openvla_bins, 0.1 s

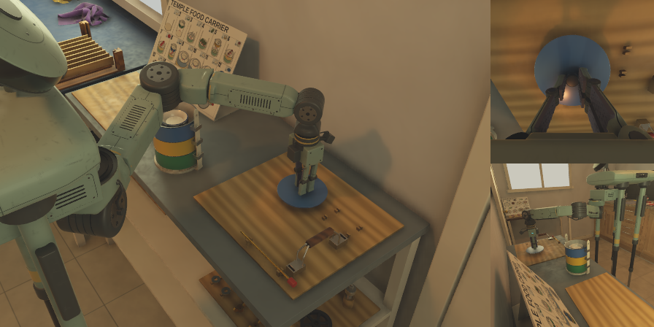R 154 54 1373, 0 78 63, 50 54 -67, 22. Base. Camera 1742, 0 -78 -63

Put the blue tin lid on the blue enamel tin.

126 118 121 128 128 128 29 128 128 128
